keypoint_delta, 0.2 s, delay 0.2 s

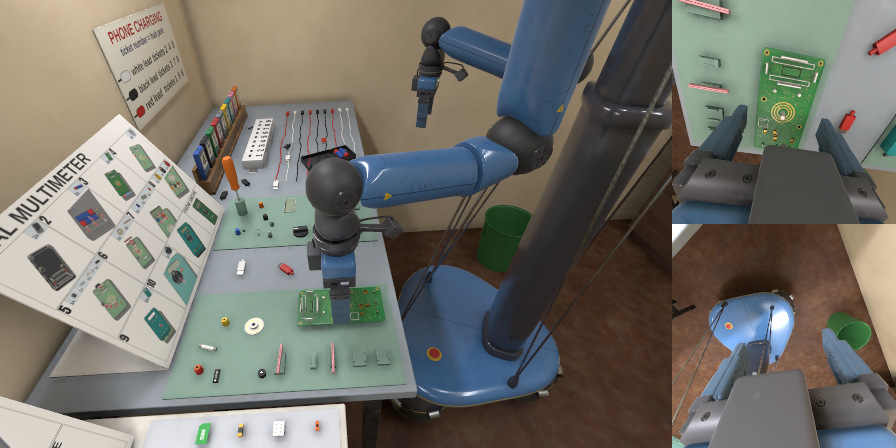R 254 411 975, 0 100 0, 36 0 93, 94. L -12 463 358, 0 100 1, -4 -1 100, 90. Base. Camera 509, -3 65 76, 100 4 0

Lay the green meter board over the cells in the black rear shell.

R500500500 L500503500499501499499500499 B500500500
